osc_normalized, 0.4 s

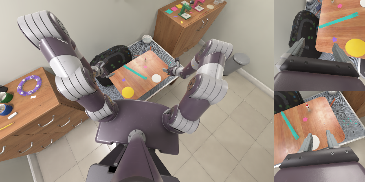R 523 -190 395, 60 41 -69, 56 -83 1, 47. L 398 286 478, 66 -17 -73, -64 -64 -43, 94. Camera -2 8 1101, 36 5 -93, 14 -99 0

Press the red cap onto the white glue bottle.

[0.477, 0.179, -0.277, 0.039, -0.033, -0.186, 0.01, 0.000, 0.003, -0.001, 0.000, 0.000, 0.000, -1.00]
